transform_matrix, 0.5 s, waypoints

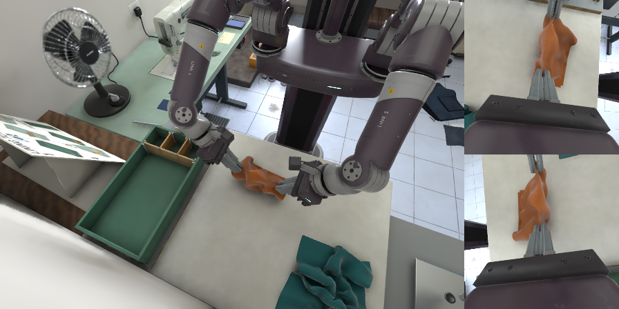R 520 -123 89, 1 60 -80, 100 -1 0, 2. L 532 17 89, -3 -58 -81, -100 6 -1, 4. Base. Camera 814 15 657, -49 -25 -84, -39 92 -4
right matrix: 0.007 1.000 0.005 0.520 0.799 -0.009 0.602 -0.123 0.602 0.000 -0.799 0.089; gripper: 0.002
left matrix: -0.049 -0.998 -0.029 0.532 -0.811 0.056 -0.582 0.017 0.583 -0.005 -0.812 0.089; gripper: 0.004
base: 0.000 0.000 0.000

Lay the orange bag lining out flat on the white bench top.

right matrix: 0.005 1.000 0.016 0.574 0.801 -0.013 0.599 -0.128 0.599 0.009 -0.801 0.036; gripper: 0.001
left matrix: -0.049 -0.999 -0.017 0.587 -0.813 0.049 -0.581 0.015 0.581 -0.015 -0.814 0.038; gripper: 0.001
